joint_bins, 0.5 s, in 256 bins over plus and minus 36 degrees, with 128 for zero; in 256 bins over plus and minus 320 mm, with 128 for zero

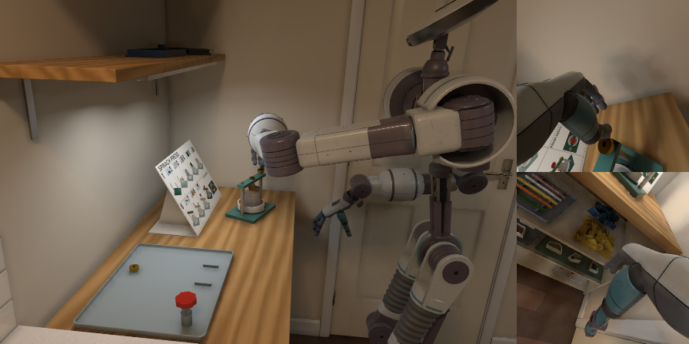R joints -40 20 15 132 13 -55 13, 232 -386 752, -10 -6 -99, 99 -14 -9, 119, tips 21 -14 152, 30 130 154, 6 130 155. L joints 83 -3 -89 83 59 -47 23, 571 -429 1043, 6 -13 -99, -35 93 -14, 35, tips 21 -33 152, 30 -88 154, 5 -88 154. Torso joints 564. Base. Camera 454 1234 1555, 7 -95 -31, -100 -8 3

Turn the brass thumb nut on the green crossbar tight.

128 128 128 128 129 128 128 255 128 128 128 128 128 128 128 128 128 129 142 126 146 126 127 133 88 127 130 128 128 128 128 128 128 128 128 128 128 128
